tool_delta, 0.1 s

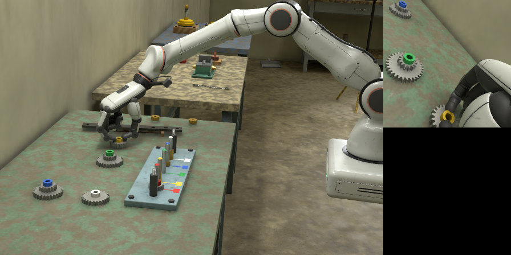R -201 613 1639, -1 100 -9, -91 -5 -42, 4, tips 24 47 154, 25 85 156, 9 61 97, -14 57 87, -30 57 78. Base. Camera 628, 2 32 95, 100 -5 0

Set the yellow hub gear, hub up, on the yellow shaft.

R531501471500500498496t502515494i503485492m500500496r500501496l500501497 B500500500
